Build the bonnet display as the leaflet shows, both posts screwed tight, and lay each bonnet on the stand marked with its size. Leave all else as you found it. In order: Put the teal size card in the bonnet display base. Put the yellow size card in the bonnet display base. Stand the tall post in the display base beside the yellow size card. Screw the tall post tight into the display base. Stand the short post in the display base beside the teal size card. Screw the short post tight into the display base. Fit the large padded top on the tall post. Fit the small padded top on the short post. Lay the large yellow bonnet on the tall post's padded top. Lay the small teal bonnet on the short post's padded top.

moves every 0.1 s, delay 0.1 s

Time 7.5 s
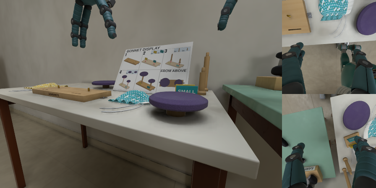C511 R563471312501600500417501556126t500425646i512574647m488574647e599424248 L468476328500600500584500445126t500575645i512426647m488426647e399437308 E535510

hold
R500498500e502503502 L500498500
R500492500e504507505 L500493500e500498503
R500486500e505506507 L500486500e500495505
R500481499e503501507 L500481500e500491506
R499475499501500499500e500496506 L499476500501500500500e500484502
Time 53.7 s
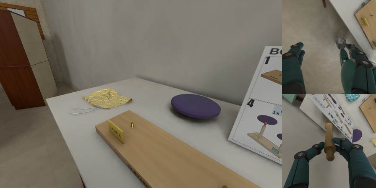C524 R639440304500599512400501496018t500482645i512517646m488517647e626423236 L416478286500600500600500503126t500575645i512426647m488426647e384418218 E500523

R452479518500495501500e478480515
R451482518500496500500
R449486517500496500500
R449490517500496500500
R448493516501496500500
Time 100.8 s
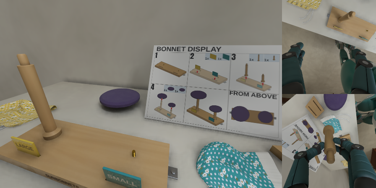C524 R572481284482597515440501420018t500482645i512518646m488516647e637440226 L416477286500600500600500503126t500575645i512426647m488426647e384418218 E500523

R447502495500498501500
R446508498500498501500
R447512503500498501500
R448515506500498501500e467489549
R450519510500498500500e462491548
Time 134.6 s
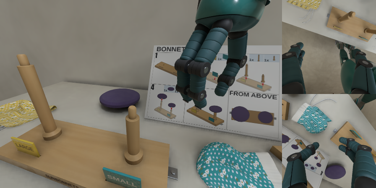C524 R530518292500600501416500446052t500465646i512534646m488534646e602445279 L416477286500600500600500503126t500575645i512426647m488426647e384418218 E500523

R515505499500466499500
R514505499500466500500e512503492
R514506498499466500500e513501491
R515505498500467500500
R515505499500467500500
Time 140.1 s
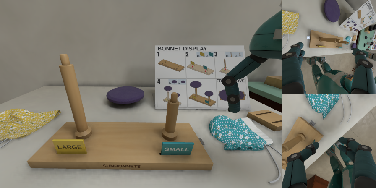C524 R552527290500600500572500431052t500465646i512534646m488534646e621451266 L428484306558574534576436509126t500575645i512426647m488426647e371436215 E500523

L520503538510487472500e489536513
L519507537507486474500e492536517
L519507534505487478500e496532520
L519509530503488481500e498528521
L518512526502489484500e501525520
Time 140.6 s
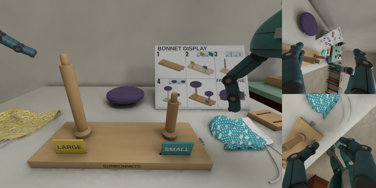C524 R552526290500600500572500431052t500465646i512534646m488534646e621451266 L438486326573535559536407511126t500575645i512426647m488426647e365456223 E500523

L516511521501490487500e502519517
L513510516500491491500e504515516
L510510511498494494500
L507507507499496496500
hold
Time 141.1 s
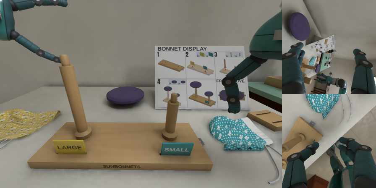C524 R552527290500600500572500431052t500465646i512534646m488534646e621451266 L445492336569521570515402515126t500575645i512426647m488426647e366467233 E500523

L501501500
hold
L500500500
hold
L501506503t500492500i500509500m500509500
L503517507t500488500i500512500m500512500
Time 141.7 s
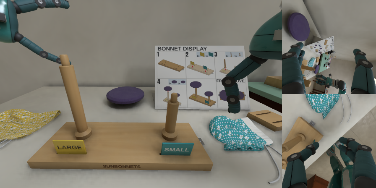C524 R552527290500600500572500431052t500465646i512534646m488534646e621451266 L445492337568521571515402515126t500575646i512426647m488426647e366468233 E500523

L505530511t500489500i500511500m500511500
L505542514t500491500i500511500m500511500
L506549514t500493500i500511500m500511500
L507551512t500494500i500511500m500511500
L508551512t500494500i500504500m500504500
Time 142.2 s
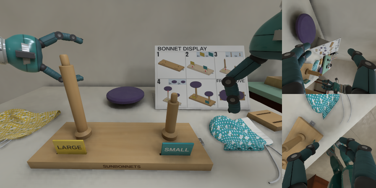C524 R552527290500600500572500431052t500465646i512534646m488534646e621451266 L448513343568521570515402515096t500558646i512446647m488446647e369484239 E500523

L509551512t500493500i500504500m500504500
L511551513i500499500m500499500
L513549514t500498500i500506500m500506500
L513542513499500500500i500502500m500502500e524532509
L510531510t500499500e519521508
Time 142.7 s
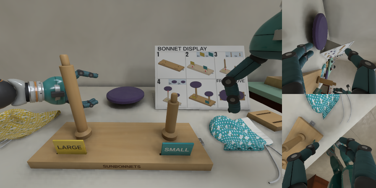C524 R552527290500600500572500431052t500465646i512534646m488534646e621451266 L453540351568521570514402515083t500552646i512451647m488451647e381509244 E500523

L507519507t500487500i500508500m500508500e513513505
L503508503t500497500i500500499m500500499e506505502
Lt500495500i500505500m500505500
Lt500504499i500496500m500496500
hold
hold
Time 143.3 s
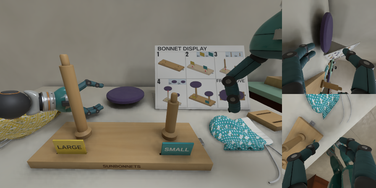C524 R552527290500600500572500431052t500465646i512534646m488534646e621451266 L455547353568521570515402515073t500546646i512455647m488455647e387516246 E500523

Lt500502500
L502501505
L505503513
L508505519
L510506521
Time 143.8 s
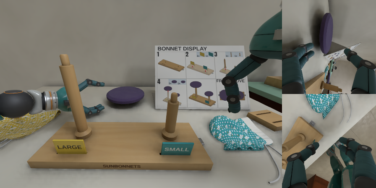C524 R552527290500600500572500431052t500465646i512534646m488534646e621451266 L456547356568521570514402515080t500549646i512452647m488452647e389516248 E500523

L512504520
L514501518
L515500516
L516500516
L515501515
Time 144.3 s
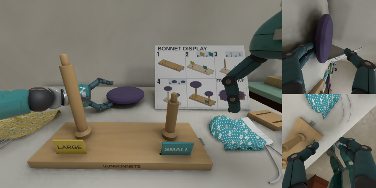C524 R552527290500600500572500431052t500465646i512534646m488534646e621451266 L463549366568521570514402515080t500549646i512452647m488452647e399518258 E500523

L514500514
L510500510
L505500504
hold
hold
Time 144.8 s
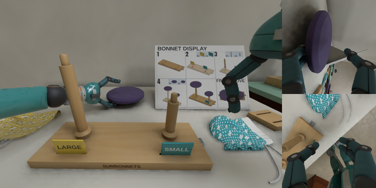C524 R552527290500600500572500431052t500465646i512534646m488534646e621451266 L469549372568521570514402515080t500549646i512452647m488452647e406518263 E500523

hold
Lt500480500i500512500m500512500
Lt500484502
Lt500474496
Lt500473492m500505500
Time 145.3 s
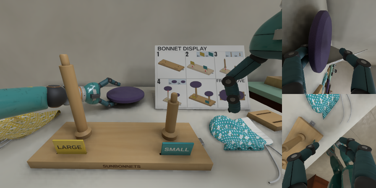C524 R552527290500600500572500431052t500465646i512534646m488534646e621451266 L469549372568521570514402515056t500534647i512461647m488461647e406518263 E500523

Lt500474490m500502500
Lt500477489
Lt500481490
Lt500484491
Lt500486492
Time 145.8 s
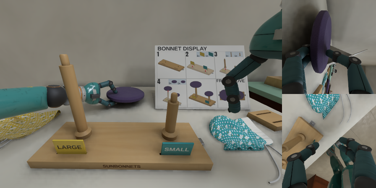C524 R552527290500600500572500431052t500465646i512534646m488534646e621451266 L469549372568521570514402515019t500499633i512463647m488463647e406518263 E500523

Lt500487493i500504499m500504499
Lt500488495i500508499m500508499
Lt500489496i500513498m500512498
L500498500t500489495i500517498m500516498
L500490500t500487492m500517498
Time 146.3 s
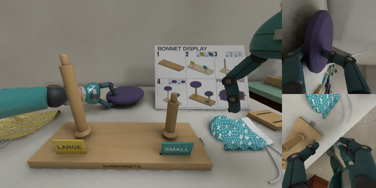C524 R552527290500600500572500431052t500465646i512534646m488534646e621451266 L469549372568521570514402516016t500490632i512458647m488457647e405517263 E500523

L500482500
L498474497500502500500
L496467493500504500500
L494460487500506500500
L492456481500508500500
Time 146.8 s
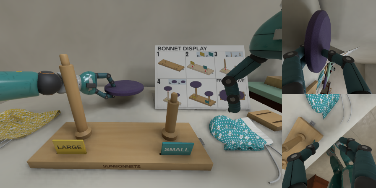C524 R552527290500600500572500431052t500465646i512534646m488534646e621451266 L468536370570521568515402515016t500488633i512456647m488456647e399510264 E500523

L490455478500508500500
L489456476500508499500
L489458474500508499500
L488458472501508500500e476470485
L488458471501508500500e477470483
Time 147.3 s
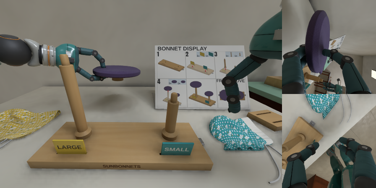C524 R552527290500600500572500431052t500465646i512534646m488534646e621451266 L463512357579521557517402513018t500491636i512457647m488457647e383493259 E500523

L488460470500508499500e480474482
L487463468500508499500
L486464467500508500500
L485466465500508500500
L484468463500508499500
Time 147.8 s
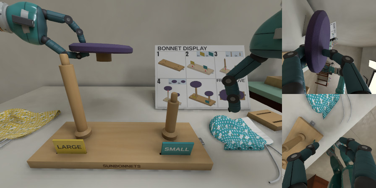C524 R552526290500600500572500431052t500465646i512534646m488534646e621451266 L457491339587522545519402510018t500491635i512456647m488456647e372477248 E500523

L484472461501508499500
L483477459501508499500
L482485457500508499500e489474465
L483493458500508500500e492474467
L488503469500507500500e496485479
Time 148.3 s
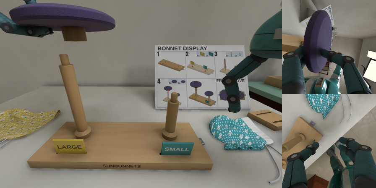C524 R552526290500600500572500431052t500465646i512534646m488534646e621451266 L448480316592521533520402507015t500488633i512456647m488456647e365465230 E500523

L493512482500505499500e498496490
L496510493
hold
hold
hold
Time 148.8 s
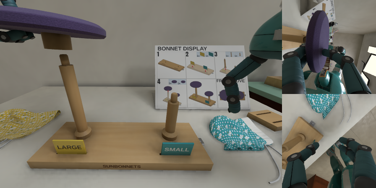C524 R552527290500600500572500431052t500465646i512534646m488534646e621451266 L446483308594521527520402506016t500489635i512456647m488456647e364461224 E500523

hold
hold
hold
hold
L502505502500500501500
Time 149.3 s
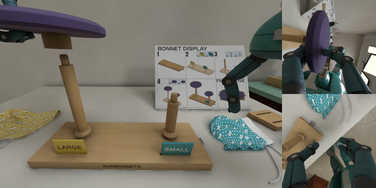C524 R552527290500600500572500431052t500465646i512534646m488534646e621451266 L446483308594521527520402506018t500491636i512456647m488456647e364461224 E500523

L503511504500500503500
L502512503
L501511501
L500511500
L501514500
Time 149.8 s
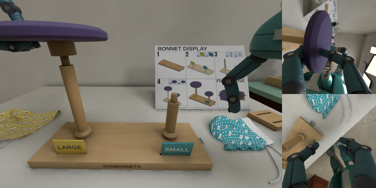C524 R552527290500600500572500431052t500465646i512534646m488534646e621451266 L446488310593523527523403506017t500490634i512456647m488456647e364463226 E500523

L501512501t500486488m500518498
L500510500t500485487i500518498
L500507499
Li500519498m500519498
Li500520498
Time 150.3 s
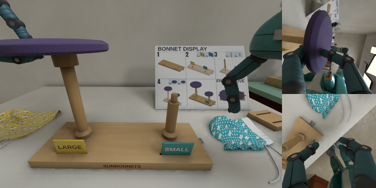C524 R552527290500600500572500431052t500465646i512534646m488534646e621451266 L446493310593523527522403506015t500488633i512456647m488456647e364467226 E500523

hold
hold
R500499503501501501500
R499498508503502502500
R498497515506505504500
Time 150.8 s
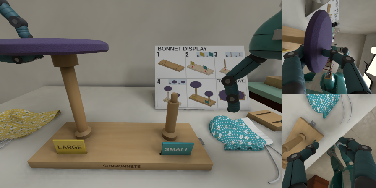C524 R552526291499600501572502430052t500465646i512534646m488534646e621451266 L446493310593523527522403506017t500491634i512456647m488456647e364467226 E500523

R497495523510507506500
R496492531514509509500
R496487539516511512500e508496489
R498481545519512514500e508495487
R500473548522512515500e509496485
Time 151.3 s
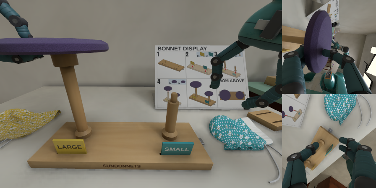C524 R549522308485596525557529423052t500465646i512534646m488534646e624450262 L446492310593523527522403506018t500491634i512457647m488457647e364466226 E500523

R502465551524511517500e511495482
R504458551525510519500e512498481
R507449547526508520500e512498479
R511442541527505521500e512497476
R513436533527502520500e510494475
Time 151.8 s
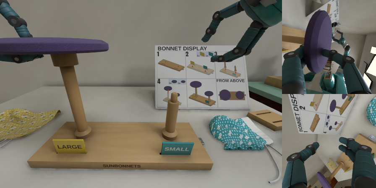C524 R550498335464565567524576439052t500465646i512534646m488534646e630448253 L446492310593523527522403506017t500490634i512457647m488456647e364466226 E500523

R513435523525498518500e510495475
R513434512524494516500e510497474
R513441501522491513500e510499473
R512446491519488509500e507496474
R511456483516485505500e506494473
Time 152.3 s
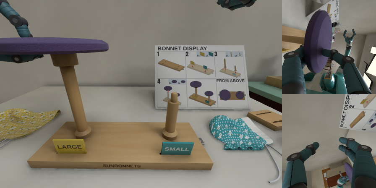C524 R556463343443518580500598478052t500465646i512534646m488534646e635446239 L446492310593523527522403506018t500491634i512457647m488457647e364466226 E500523

R511466476512484502500e505495473
R511476471508484498500e505497473
R511488469504485494500
R512498469500486492500
R514505470497487490500
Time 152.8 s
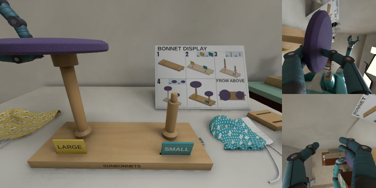C524 R562450328423508563506600494052t500465646i512534646m488534646e638444225 L446492310593523527522403506017t500491634i512457647m488457647e364466226 E500523

R516510472495489489500
R518513475494492489500
R518515477493494489500
R517514480492496490500
R516513484493498492500
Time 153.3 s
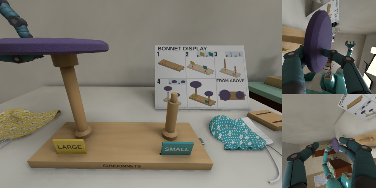C524 R571456314418531548527595486052t500465646i512534646m488534646e639442214 L446492310593523527522403506017t500490634i512457647m488456647e364466226 E500523

R513511488494498493500
R510508492496499495500
R506504496498500497500
hold
hold
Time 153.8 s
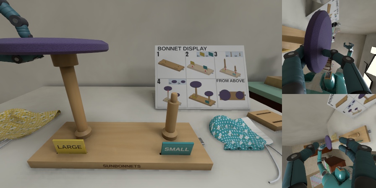C524 R577461308421542544537591480052t500465646i512534646m488534647e638441209 L446492310593523527522403506018t500491635i512457647m488457647e364466226 E500523

hold
hold
hold
R501501501
hold
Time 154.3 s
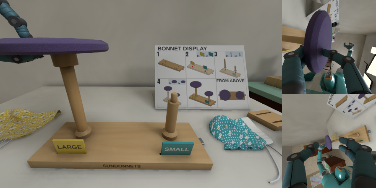C524 R577461308421542544537591480052t500465646i512534646m488534646e638441209 L446492310593523527522403506017t500491634i512457648m488457647e364466226 E500523

hold
hold
R508509498t500493500i500506500m500507500 L502503500t500492494i500511499m500510499
R517518495 L502504500t500500499i500501500m500501500
R526527493t500495500 L503505499t500502501i500499500m500499500
R532534492 L503505499t500503500i500497500m500497500
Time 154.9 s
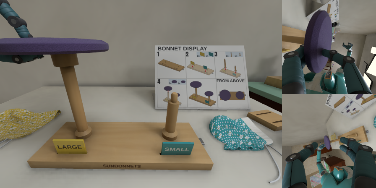C524 R580465307421542544537591480061t500460646i512538647m488538647e638441208 L446493310593523527522403506018t500491634i512456648m488456647e364466226 E500523

R535538491 L503505500t500503500i500496500m500496500
R535538490i500501500 L502505500t500510502i500492500m500492500
R534538490 L500505499t500533508i500485500m500485500
R534538491499500499500 L496504498t500556508i500479499m500479499
R534538491e503507506 L485501496t500557506i500482500m500482500
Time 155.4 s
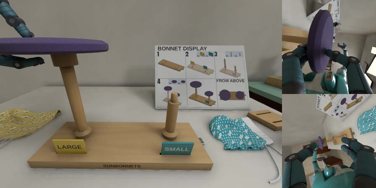C524 R598484302420541544536591480064t500459646i512540646m488540646e638441204 L446494309593524527523403506041t500505638i512448648m488447648e364467226 E500523

R534537490 L474500493t500533502i500488499
R534538490 L468501491t500513501i500493499m500493499
R533539490 L466501491t500501501i500499499m500499499
R533540490 L463505493t500500501i500502500m500502500
R533539491 L463508495i500505500m500505500
